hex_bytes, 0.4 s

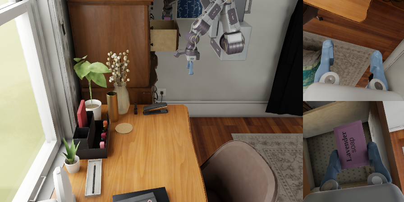R 124 496 2159, -1 79 61, 100 0 1, 50. L 212 593 1355, 0 100 0, -3 0 100, 72. Base. Camera 851, 0 51 86, 100 0 0

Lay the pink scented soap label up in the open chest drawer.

8008008008008008005AB8008008008008008000007F160A800
